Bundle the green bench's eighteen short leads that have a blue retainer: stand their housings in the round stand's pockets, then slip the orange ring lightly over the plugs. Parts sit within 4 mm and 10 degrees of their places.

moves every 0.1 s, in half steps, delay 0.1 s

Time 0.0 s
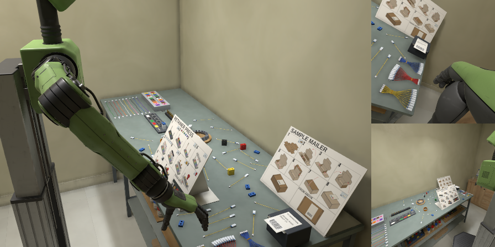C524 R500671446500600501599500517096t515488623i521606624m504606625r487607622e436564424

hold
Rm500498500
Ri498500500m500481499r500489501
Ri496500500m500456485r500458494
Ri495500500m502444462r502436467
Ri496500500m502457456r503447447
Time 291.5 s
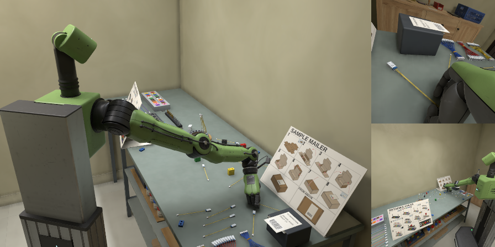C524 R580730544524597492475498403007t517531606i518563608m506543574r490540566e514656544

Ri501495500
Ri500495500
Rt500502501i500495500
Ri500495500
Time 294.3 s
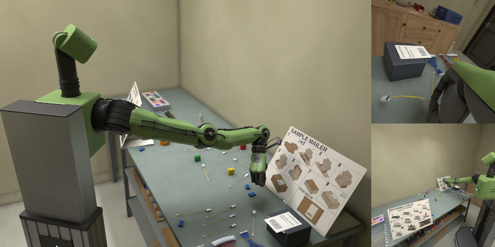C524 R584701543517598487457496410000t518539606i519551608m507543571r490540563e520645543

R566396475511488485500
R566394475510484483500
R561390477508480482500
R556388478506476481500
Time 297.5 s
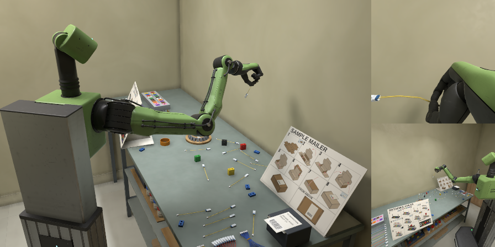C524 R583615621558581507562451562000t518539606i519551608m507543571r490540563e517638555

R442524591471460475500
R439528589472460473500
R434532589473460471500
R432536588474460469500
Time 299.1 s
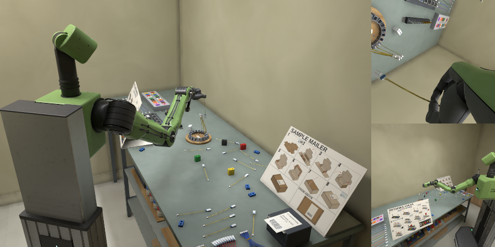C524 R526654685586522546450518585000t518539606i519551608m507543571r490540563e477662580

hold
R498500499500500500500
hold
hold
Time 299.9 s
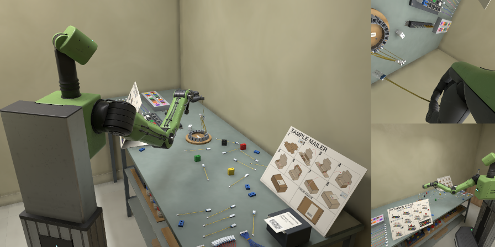C524 R525656686586521547449519584000t518539606i519551608m507543571r490540563e475665580

R502552501e499544497
R500550500e499544497
R500542500e500542500
R498538499e499542502
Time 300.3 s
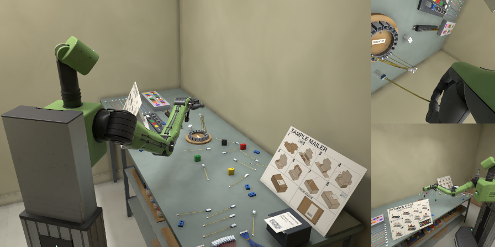C524 R525668686586521547449519584000t518539606i519551608m507543571r490540563e475674579

R500540500e499542502
R500542500e500542500
R500540500e499540502
R500534500e501538503
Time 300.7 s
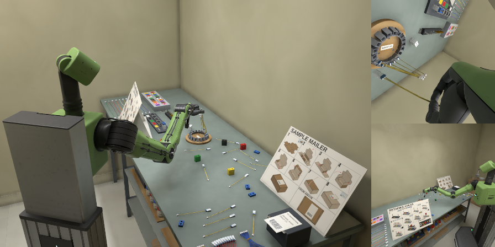C524 R525677686586521547449519584000t518539606i519551608m507543571r490540563e475683579

R500520500e500530504
hold
hold
R498500499
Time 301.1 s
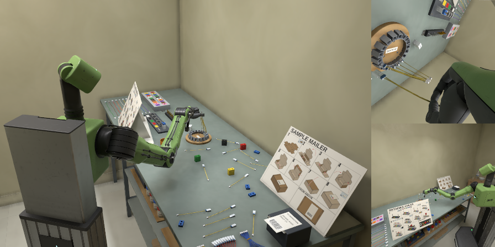C524 R525680686586521547450519584000t518539606i519551608m507543571r490540563e475689580

hold
hold
R497506510497498498500
R496510519494496494500
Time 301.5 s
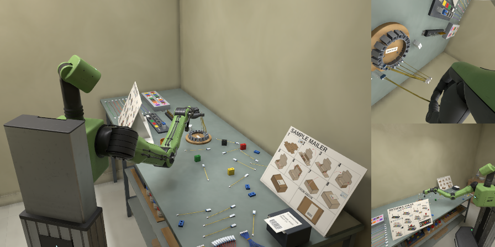C524 R525681686586521547449519584000t518539606i519551608m507543571r490540563e475689580

R493514528490494492500
R492520535489492491500
R491520536491492491500
R490522531493494492500
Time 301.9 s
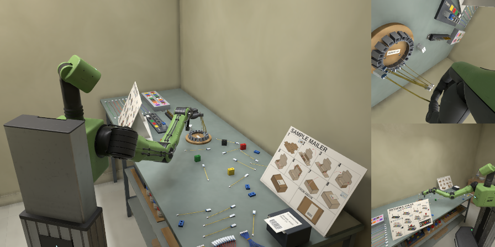C524 R524684692585519549447528580000t518539606i519551608m507543571r490540563e474685584

R490520526497494496500
R491518520501496498500
R494514515
R496512511503498499500
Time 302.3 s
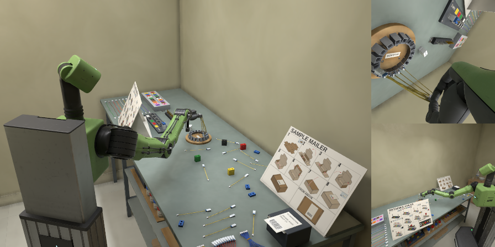C524 R522688698584517552445531578000t518539606i519551608m507543571r490540563e473681587

R496506507
R496504503
hold
R500502500
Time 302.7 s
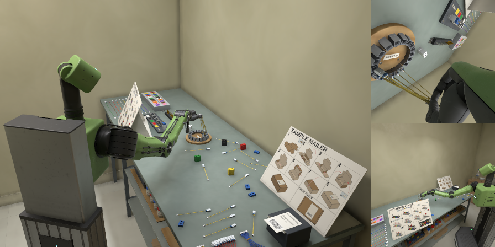C524 R522689699583516553445530578000t518539606i519551608m507543571r490540563e472680588

hold
hold
hold
hold
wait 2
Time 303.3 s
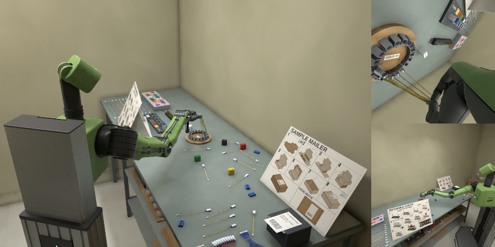C524 R522689699583516553445530578000t518539606i519551608m507543571r490540563e472680588

hold
R503500499502500501500
hold
R502502501502500501500
R502502501502500501500
R502502501
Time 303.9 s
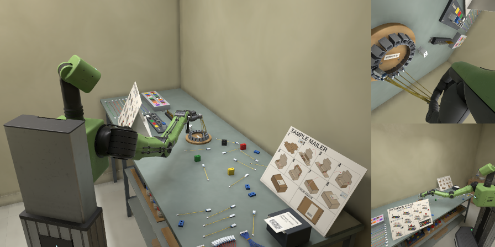C524 R522690699584516552445529579000t518539606i519551608m507543571r490540563e473680587

R503506499
R501508498500500500500
R501510498
R498510503502500501500
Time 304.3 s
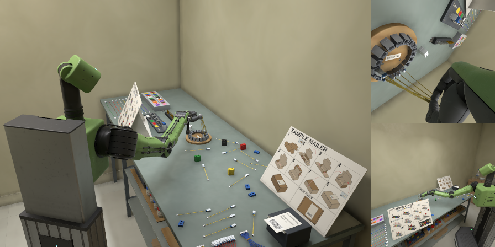C524 R523691699584516552445529579000t518539606i519551608m507543571r490540563e473680587

R496510507
R496510507
R497510505
R499506502
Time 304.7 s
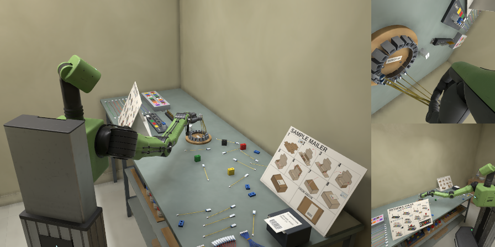C524 R522693700584516553445528579000t518539606i519551608m507543571r490540563e472679588

R500504500
hold
hold
R501500498
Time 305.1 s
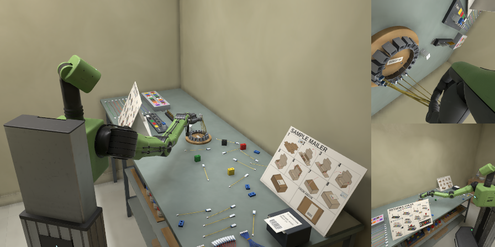C524 R522694700584516553445528579000t518539606i519551608m507543571r490540563e472679588

hold
hold
hold
hold
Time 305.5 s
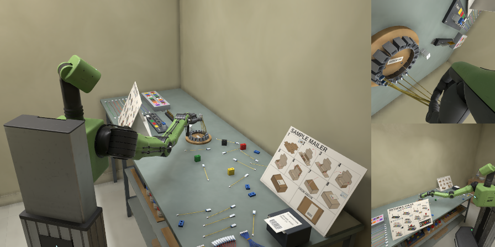C524 R523694700584516553445528579000t518539606i519551608m507543571r490540563e473679588

Rt501500500i500499500
Rt500498500i500502500
Rt500497500i500503500
Rt499495500i499506500
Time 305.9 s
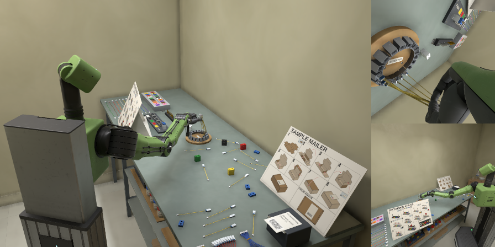C524 R523694700584516553445528579000t518538606i519551608m507543571r490540563e473679588

Rt499490500i498513500m500500502r500500502
Rt500493500
Rm500500502r500500503
Rm500500502
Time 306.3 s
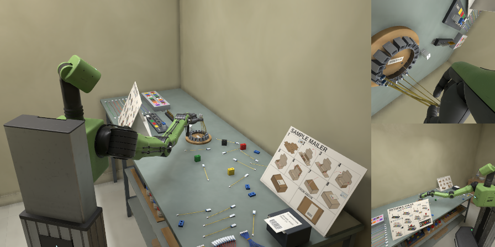C524 R523694700584516553445528579010t517529606i518564608m507543572r490540564e473679588

Rt500500501
hold
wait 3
R493500496
R483500490502498501500
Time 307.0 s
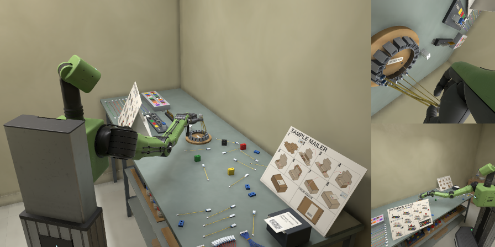C524 R523694700584516553445528579011t518529607i517565608m507543574r490540566e473679588

R475500484
R471498482502498501500
R466494479504496500500
R461488476505496498500
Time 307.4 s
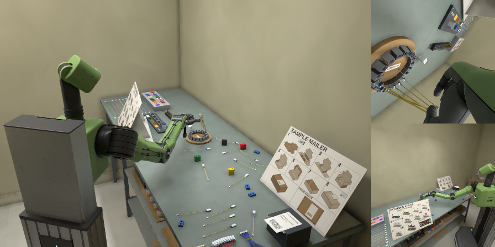C524 R517694696582516554443526578011t518529607i517565608m507543574r490540566e470686584

R462472474505496498500
R467452477507496499500
R477454485507498499500
R490478494
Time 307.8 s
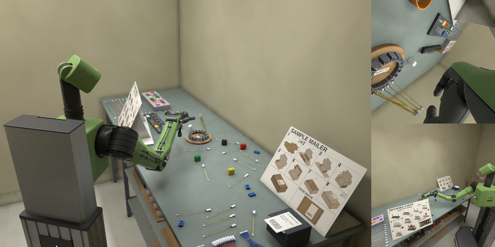C524 R509686692581513557441523578011t518529607i517565608m507543574r490540566e466694580

hold
R502500501
hold
R512506495500504504500
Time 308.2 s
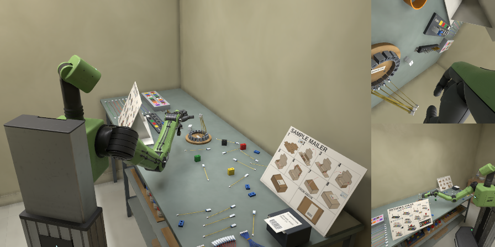C524 R509685691581512558441522578011t517529607i517565608m507543574r490540566e466694579

R530520487497510517500
R551536478495516529500
R565544470493524537500
R575548460493530542500
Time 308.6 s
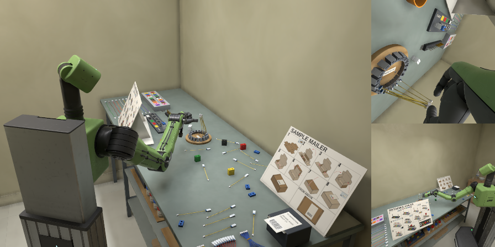C524 R516691688583526550446516582011t517529607i517565608m507543574r490540566e469694579

R578546454496534544500
R577542452497536542500
R575538448497538542500
R574534445500540541500
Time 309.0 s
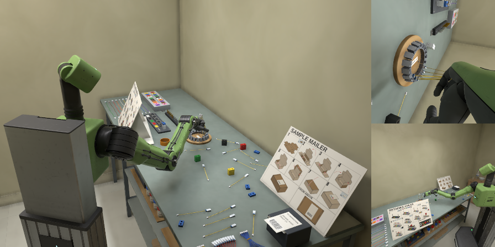C524 R533702677580553528464504593011t517529607i517565608m507543574r490540566e478691576

R571530443502542538500
R569526442503542536500
R568522439504544534500
R566518439505546532500
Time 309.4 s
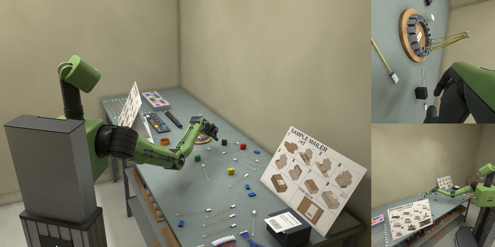C524 R547709664567574506495497600011t517529607i517565608m507543574r490540566e487688573

R563516437506546531500
R561512436507548529500
R559510435508548527500
R558508434509550525500
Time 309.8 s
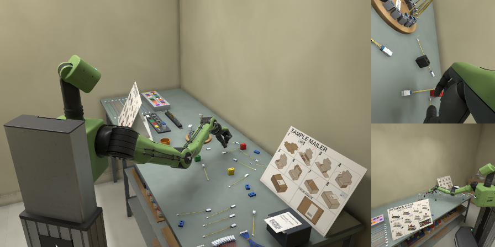C524 R560713650548587489531495595011t517529607i517565608m507543574r490540566e495685570

R556506433510550524500
R554504432511550522500
R551500432510550519500
R550498431511552517500
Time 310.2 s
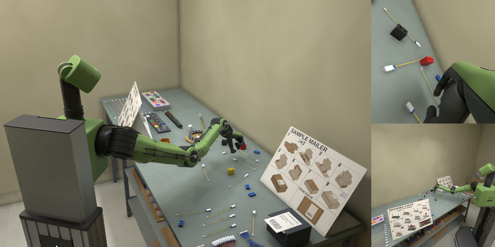C524 R571715636526595482564497577011t517529607i517565608m507543574r490540566e502681566

R548496431512552516500
R545496431511552513500
R545494431511552513500
R540494437510546510500
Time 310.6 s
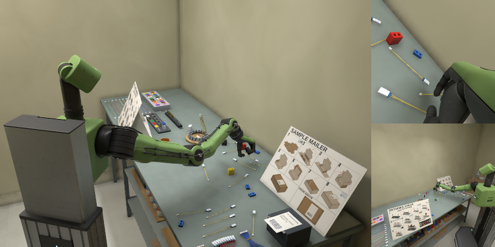C524 R579714623510598483586500551011t517529607i517565608m507543574r490540566e508677561

R531494449508538507500
R517494466505526503500
R507496483502512501500
hold
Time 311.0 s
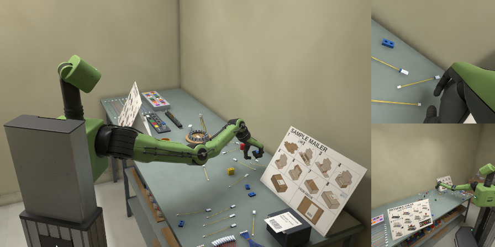C524 R586713612500599489597502524011t517529607i517565608m507543574r490540566e512674558

hold
R500500500500500500500
R500500500
hold
R500512509502496497500
R504538521505490491500
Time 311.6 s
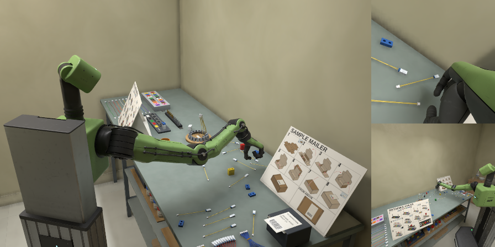C524 R586713612500599489597503524011t517529607i517565608m507543574r490540566e512674558

R507558524508486490500
R505562516506490494500
R501552507505494496500
R499538502
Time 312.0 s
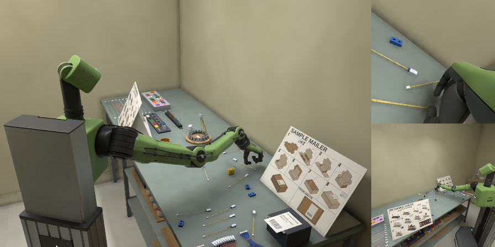C524 R587723616506600493595497531011t517529607i517565608m507543574r490540566e510677558

R500526500501498498500
R500518500501498498500
R499512502
hold
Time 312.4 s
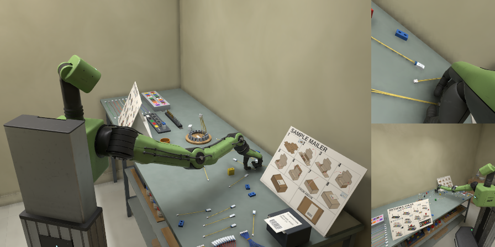C524 R587730616507600494594495533010t517529606i517565608m507543574r490540566e509679558

R500506500
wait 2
R500502500500500500500t501505500i501495500
R502500501
R502498501
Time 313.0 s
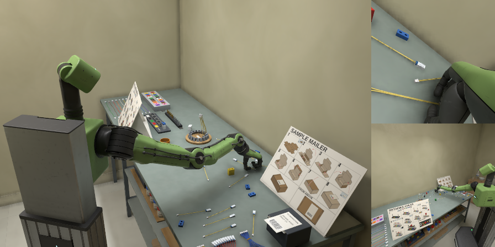C524 R587730617508600494594495533009t517530606i518565608m507543574r490540566e509678558

Ri500495500
Ri500495500
Rt500501500i500495500
Rt500502500i501495500
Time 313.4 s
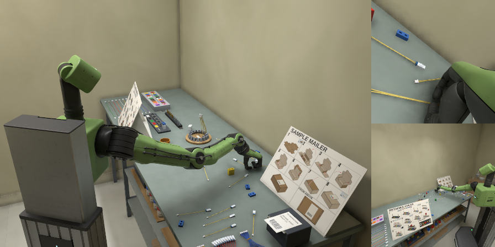C524 R587730617508600494594495533001t518534606i518558608m507543574r490540566e509678558

R500500500t500503500i501495500
Ri501495500
Rt500503500i500497500
Rt500503500
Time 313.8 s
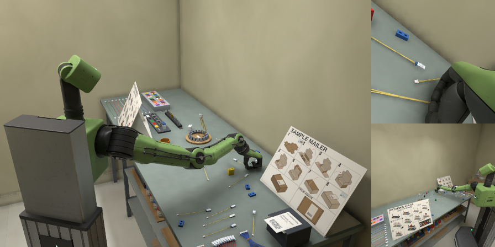C524 R587730617508600494594495533000t518537606i519552608m507543574r490540566e509678558

Rt500504500
Rt500499500
Rt500500499i500498499m500500499r500500499
Rt500500499m500500498r500500498
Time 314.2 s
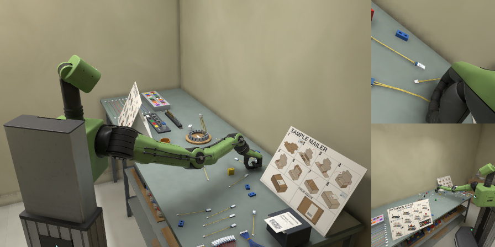C524 R587729617508600494594495533000t518539607i519552608m507543574r490540566e509678558

Rt500502499m500500497
R500498500i500498499r500500498
R500492500
R500484500
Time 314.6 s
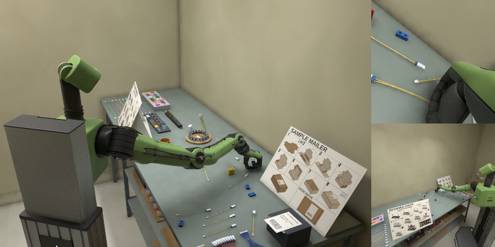C524 R588730617508600494594495533000t518538606i519551608m507543571r490540564e509678558

R500478500500502500500
R500476500499502502500r500501499
R500464500499502502500m500500499
R500452500497502501500
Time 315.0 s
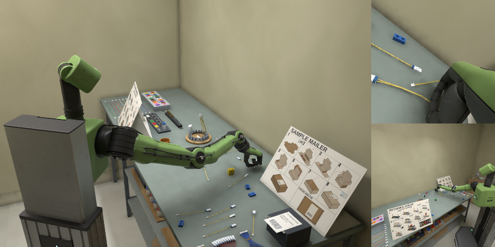C524 R588725617507600494595495532000t518538606i519551608m507543571r490540563e510677558

R500434500497502501500
R501418498
R512410491495494493500
R523410483488482484500
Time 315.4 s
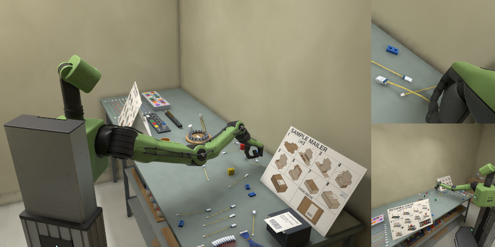C524 R588712617507599492595496531000t518538606i519551608m507543570r490541562e512674558

R533420477484472475500
R537430479481466469500
R531430485479464463500
R524422493480464462500
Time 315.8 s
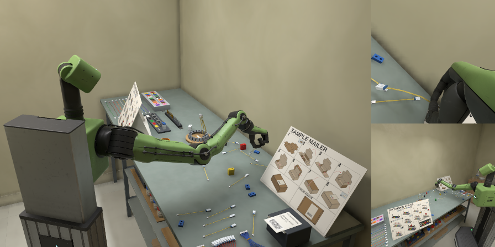C524 R594696613522597486588486545000t518538606i519551608m507543570r490541562e515672554

R513412498478466461500
R503402504479466459500
R491394504480468457500
R482396499479472459500
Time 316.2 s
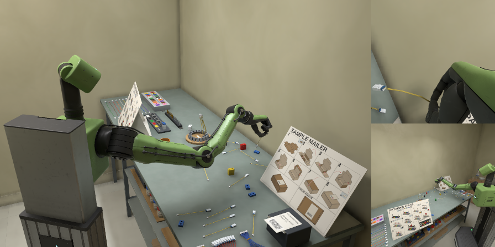C524 R599678611552583482567473569000t518538606i519551608m507543570r490541562e517672549

R478416478474478460500
R480448454465486464500
R495494426456496473500
R510530412452506483500
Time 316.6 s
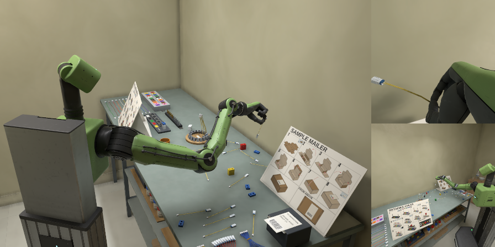C524 R596658609578560481543470585000t518538606i519551608m507543570r490541562e520673540

R518542418460510489500
R517534436469508494500
R509518464481506496500
R502506488
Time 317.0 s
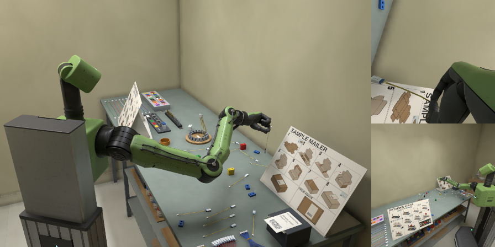C524 R599663590583540462544495590000t518538606i519551608m507543570r490541562e523672525

hold
hold
hold
B500500506
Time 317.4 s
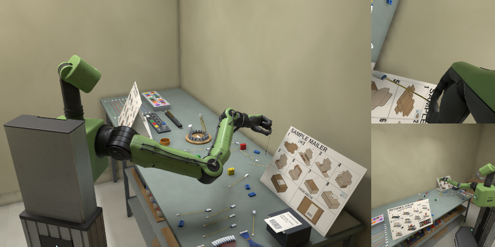C524 R600664588583538460545497589000t518538606i519551608m507543570r490541562e524671523

B500500517
B500500531
R498500503 B500500543
R498498503 B500500553
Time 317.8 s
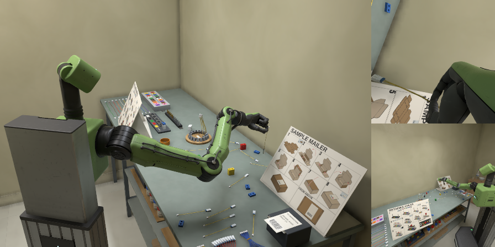C524 R596664597585538464541497591000t518538606i519551608m507543570r490541562e523671529

R496498502500500500500 B500500562
B500500569
B500500575
R499500501 B500500577
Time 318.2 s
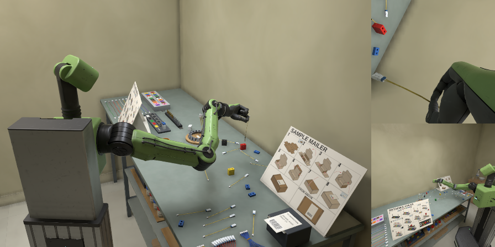C524 R578664631590538479524497597000t518538606i519551608m507543570r490541562e518672551

B500500578
B500500577
B500500574
B500500569
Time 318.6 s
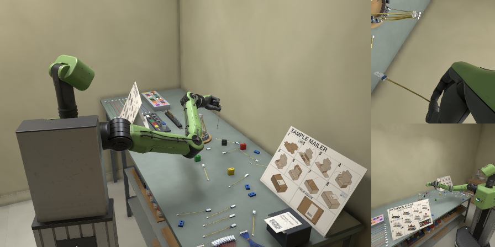C524 R546664668592538501501497600000t518538606i519551608m507543570r490541562e506672577

B500500561
B500500552
B500500541
R502500499 B501500530
